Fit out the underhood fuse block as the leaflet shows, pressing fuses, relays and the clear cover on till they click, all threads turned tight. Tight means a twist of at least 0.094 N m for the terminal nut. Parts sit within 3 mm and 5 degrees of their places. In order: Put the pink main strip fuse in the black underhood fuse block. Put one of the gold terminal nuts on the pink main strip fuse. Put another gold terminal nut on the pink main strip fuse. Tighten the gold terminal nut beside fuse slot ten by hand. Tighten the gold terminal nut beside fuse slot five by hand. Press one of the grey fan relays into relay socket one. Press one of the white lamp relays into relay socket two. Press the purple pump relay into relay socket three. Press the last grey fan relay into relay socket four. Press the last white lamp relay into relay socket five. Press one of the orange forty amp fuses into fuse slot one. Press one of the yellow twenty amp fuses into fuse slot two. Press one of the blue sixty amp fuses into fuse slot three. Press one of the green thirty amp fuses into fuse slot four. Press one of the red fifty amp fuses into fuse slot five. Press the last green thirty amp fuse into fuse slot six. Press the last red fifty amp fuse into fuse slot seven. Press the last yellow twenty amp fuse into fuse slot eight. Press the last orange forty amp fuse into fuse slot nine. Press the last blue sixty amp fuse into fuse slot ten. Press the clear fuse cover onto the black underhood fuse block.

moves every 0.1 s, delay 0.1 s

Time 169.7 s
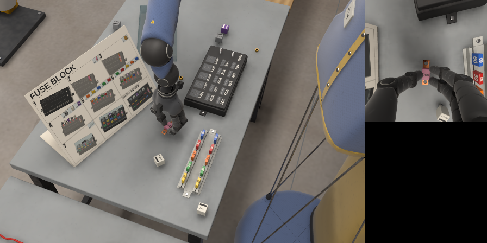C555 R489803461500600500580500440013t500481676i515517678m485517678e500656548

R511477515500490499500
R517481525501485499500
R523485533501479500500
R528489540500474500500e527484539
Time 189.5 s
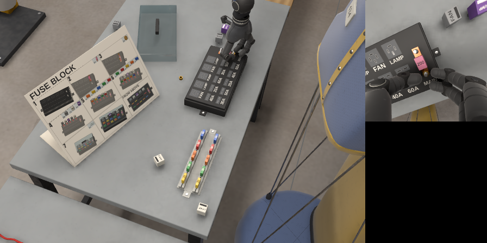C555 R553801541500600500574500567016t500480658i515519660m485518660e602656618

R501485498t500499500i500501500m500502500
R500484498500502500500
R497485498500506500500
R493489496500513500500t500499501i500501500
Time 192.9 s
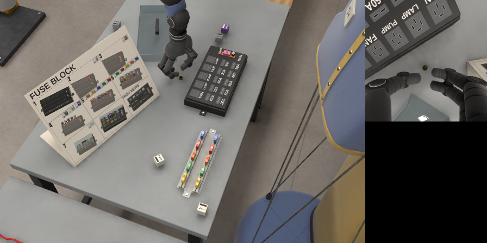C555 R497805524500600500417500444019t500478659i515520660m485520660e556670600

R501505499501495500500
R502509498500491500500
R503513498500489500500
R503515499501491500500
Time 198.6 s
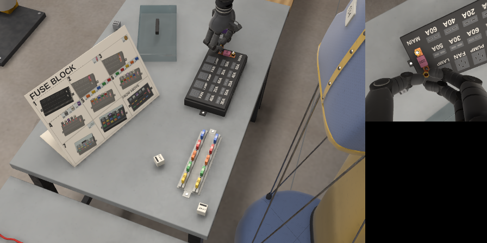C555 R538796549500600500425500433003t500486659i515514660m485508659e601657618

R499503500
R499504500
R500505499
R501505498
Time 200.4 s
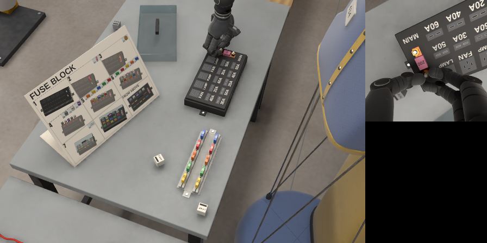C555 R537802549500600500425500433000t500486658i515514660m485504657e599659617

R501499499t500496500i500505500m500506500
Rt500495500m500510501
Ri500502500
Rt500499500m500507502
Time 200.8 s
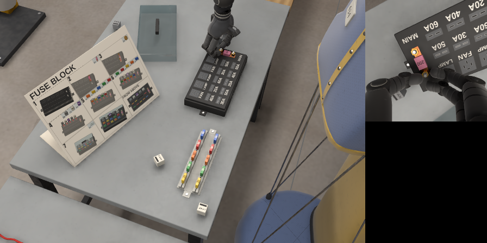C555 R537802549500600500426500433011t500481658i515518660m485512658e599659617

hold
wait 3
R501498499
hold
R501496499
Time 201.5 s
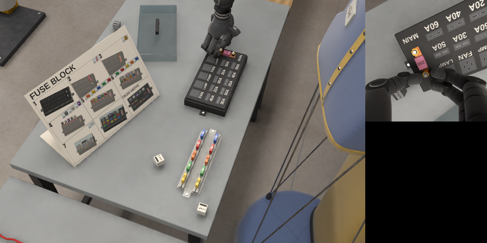C555 R537802549500600500425500433016t500480658i515519660m485518660e599659617

R501495499
R501493498
R501491498t500496500i500503500m500504500
R504489497499503502500t500487502i500512500m500512500
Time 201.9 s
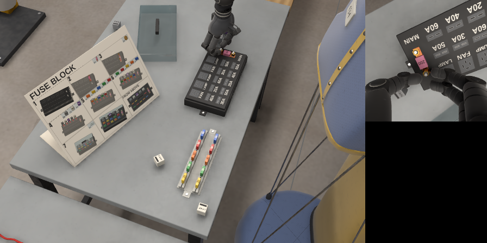C555 R538800549500600500426500433016t500480658i515519660m485518660e599659617

R507487494498506503500t500482505i500520507m500520507
R511488493497507505500t500482512i500523516m500523516
R514491492496509506500t500484515m500517515
R515493491495510506500i500508509
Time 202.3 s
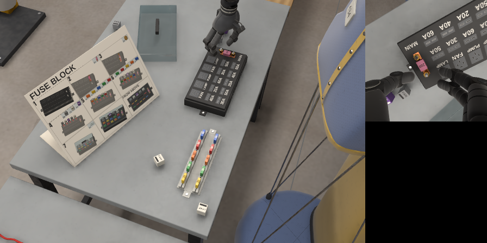C555 R541795547494600497420493441058t500460667i515541672m485541671e607656619

R513495491496509506500
R510497493497507505500t500496502
R507499495497504503500t500500499
R503500497498502502500
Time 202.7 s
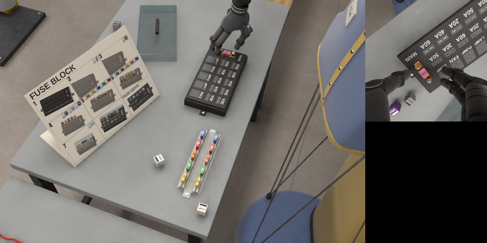C555 R545794544486599493414484452071t500452676i515546677m485546677e618652620

R501499499
hold
hold
hold
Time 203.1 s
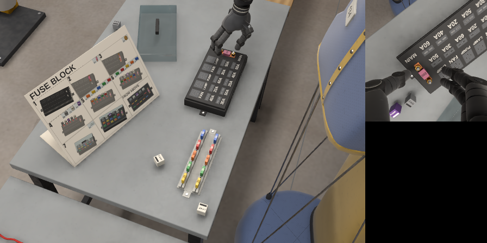C555 R546794544485598492414483453070t500453675i515545677m485546677e620652620

hold
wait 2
R492503495500499500500
R484506491
R491505490
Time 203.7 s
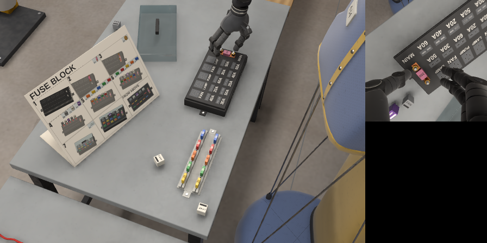C555 R543795542485598492414483452070t500453675i515545677m485546677e618653620

R502502491
R508500489
R509500485e497500500
R503500483t500504501e492501500
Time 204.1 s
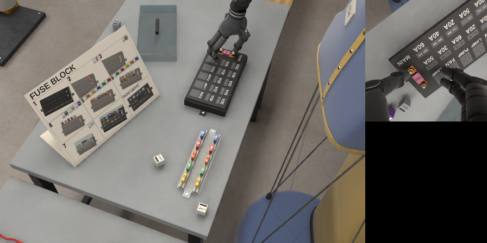C555 R543796540485599492414483451073t500449675i515545677m485546677e614655619

R497499484t500506501
R502495487t500508500
R509491494t500511500
R508493514t500509499
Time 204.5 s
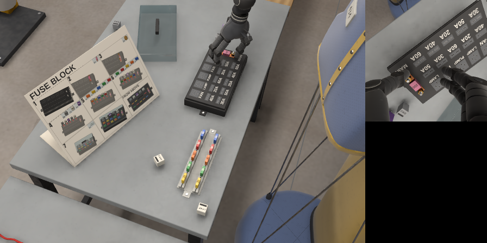C555 R544795534485599492414483452071t500452676i515545677m485546677e610656619

R503498531t500501500
R493502520t500497500
R485505500
R490505492
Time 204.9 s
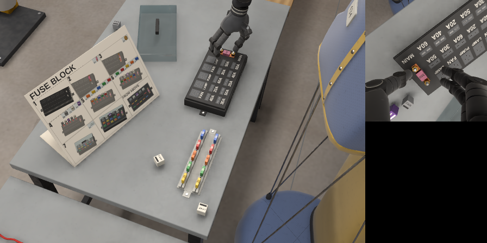C555 R543795542485598491414482452068t500455675i515545677m485546677e617652620

R501502491
R508500488
R509500485
R503500483t500504500
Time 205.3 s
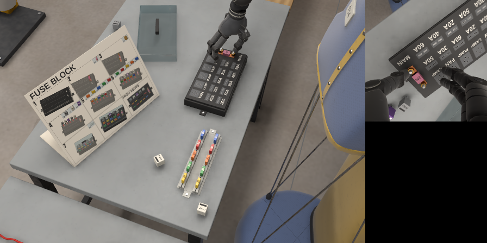C555 R543796540485599492414484451074t500449675i515545677m485546677e613654619

R498500484t500506500
R502495487t500509500
R508491493t500511499
R508493513t500509499
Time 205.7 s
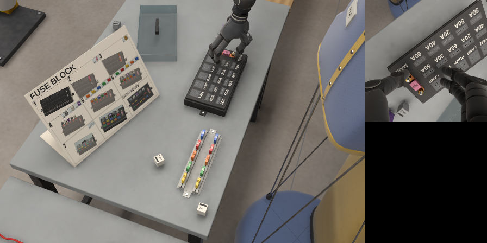C555 R544795534485599492414483452071t500452676i515545677m485546677e610656619

R503498531t500501500
R493503521t500497500
R486505501
R491504491
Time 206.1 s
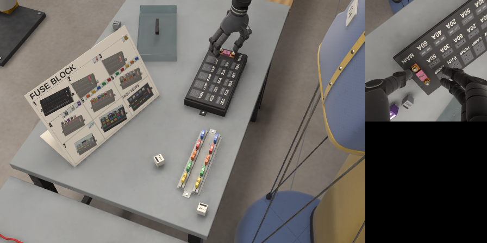C555 R543795542485598491414483452068t500455675i515545677m485546677e617653620

R501502490
R507500488
R508500485
R503500484t500504501
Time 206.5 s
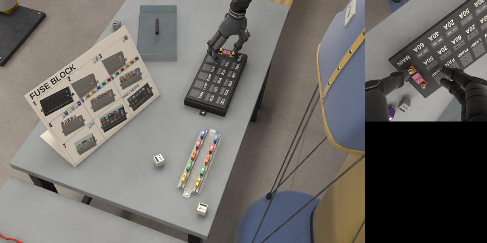C555 R543796540485599492414483451074t500449675i515545677m485546677e614655619

R498499484t500507501e490500500
R502495486t500509500e498498500
R508491493t500511500
R509493514t500509499
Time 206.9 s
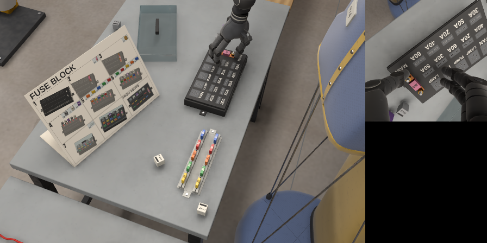C555 R544795534485599492414483452071t500452676i515545677m485546677e610656619

R503498531t500501500
R493503520t500497500
R486505500
R490504491
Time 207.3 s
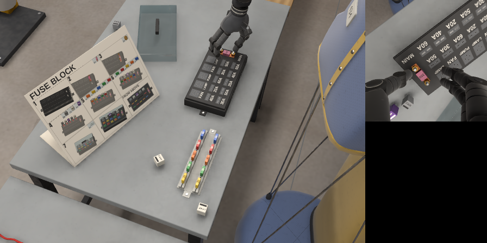C555 R543795542485598491414482452068t500455675i515545677m485546677e617653620

R501502490
R507500488
R508500485
R504500484t500505500
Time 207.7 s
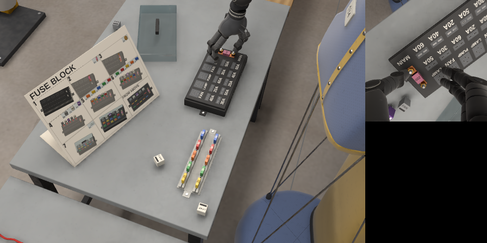C555 R543796539485599492414484451074t500448675i515545677m485546677e613654619

R498500484
R502495486t500509499
R508491493t500511499
R508493514t500509499
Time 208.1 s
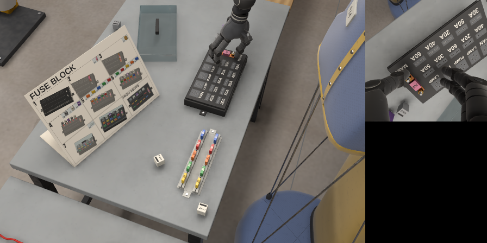C555 R544795534485599492414483452070t500452675i515545677m485546677e610656619

R503499531t500501500
R493503520t500497501
R486504500
R491504492t500497500
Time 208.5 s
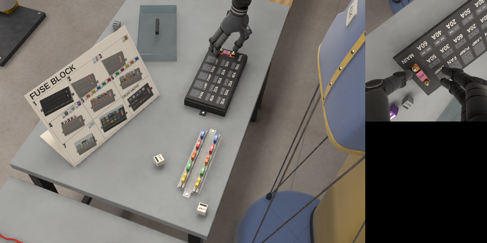C555 R543795542485598491414482452068t500455675i515545677m485546677e617653620

R501502490
R507500488
R508500486
R503500484t500505500e492501499
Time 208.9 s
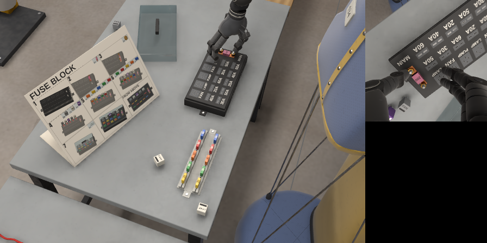C555 R543796539485599492414483451074t500448675i515545677m485546677e614655619

R498499484t500507500
R502495487t500508500
R509491493t500511500
R508493513t500509500
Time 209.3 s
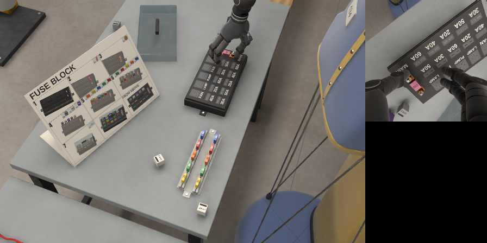C555 R545795534485599492414483452071t500452675i515545677m485546677e610656619

R503498531t500501500
R493503521t500497500
R485505501
R490504491
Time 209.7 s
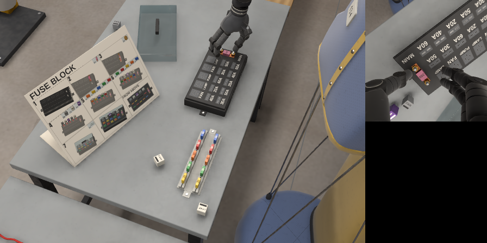C555 R543795542485598491414482452068t500455675i515545677m485546677e617652620

R501502490
R508500488
R509500485
R503500483t500504500
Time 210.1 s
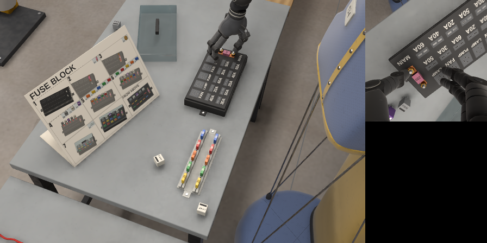C555 R543796540485599492414483451074t500449675i515545677m485546677e613654619

R498500484t500506500
R502495487t500508500
R508491493t500510500
R508493513t500508499
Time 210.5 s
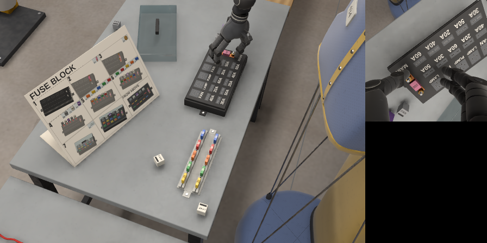C555 R544795534485599492414483452071t500452675i515545677m485546677e610656619

R504498531t500501500
R502499525t500498500
Rt500497500
hold
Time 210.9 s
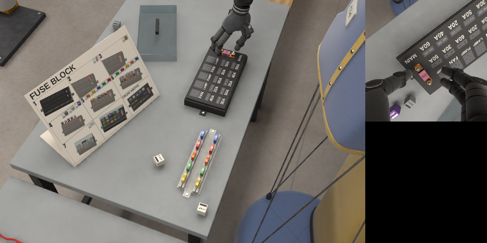C555 R546794543485598491414483452068t500455675i515545677m485546677e619652620

hold
R501499498
hold
R502499499
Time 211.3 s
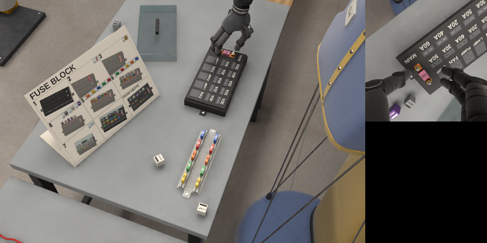C555 R546794543485598492414483452069t500453675i515545677m485546677e619652620

hold
hold
hold
R492502495
R484505492
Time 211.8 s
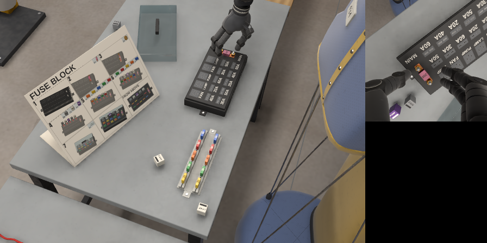C555 R546795543485598492414483452069t500453675i515545677m485546677e620652620

R491504491
R502502491
R508501488
R508500485
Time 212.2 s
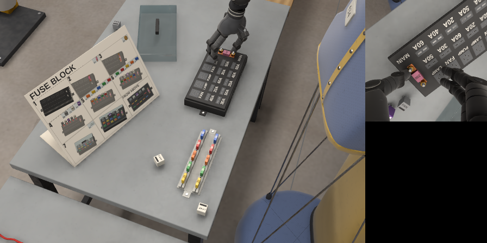C555 R542796541485599492414483452072t500451675i515545677m485546677e614655619

R503500483t500504501
R498500484e491502499
R502496487t500507500
R508491494t500509500
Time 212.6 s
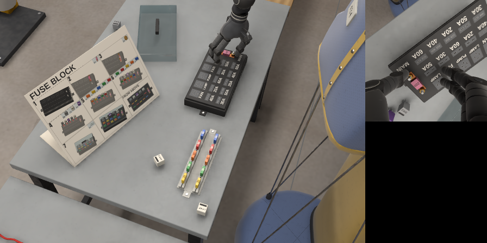C555 R544796536486599492414484451075t500447675i515545677m485546677e610656619

R509493514t500507500
R503498531t500501500
R493503520t500498500
R485505500t500497500
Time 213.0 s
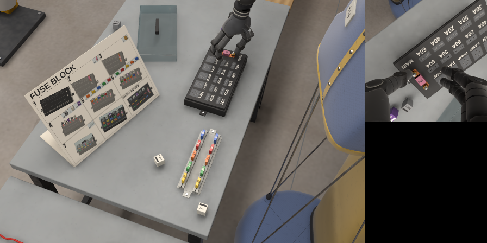C555 R546795541485599492414483452067t500456676i515545677m485546677e617652620

R490504492
R501502491
R507501488
R508501485t500502500
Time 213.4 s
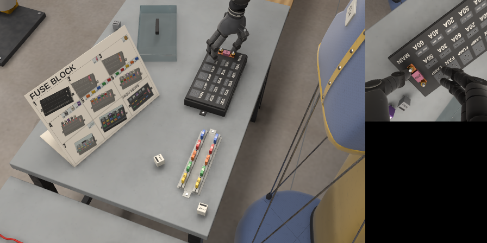C555 R542796541485599492414483452071t500451675i515545677m485546677e614654619

R503501483
R498500484t500505500
R502495486t500507500
R508491493t500509500
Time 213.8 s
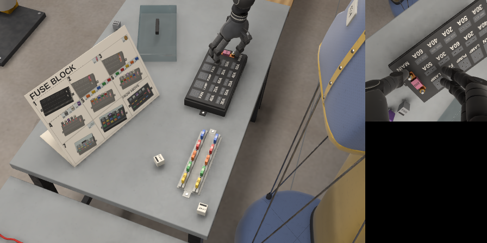C555 R544796536486599492414484451075t500447675i515545677m485546677e610656619

R508493514t500507499
R503498531t500501500
R493503520t500498500
R486505500t500497500
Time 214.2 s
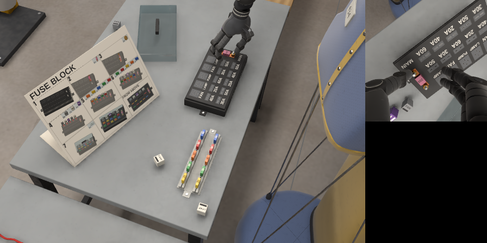C555 R545794541485599492414483452067t500456675i515545677m485546677e618653620

R490504491
R501502491
R507501489
R508500485
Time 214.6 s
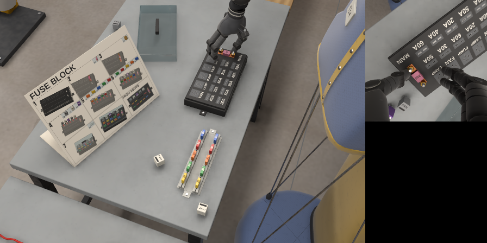C555 R542796541485599492414483452072t500451675i515545677m485546677e614655619

R503500483t500504501e492502499
R498500485
R501495487t500507500
R508492493t500509500
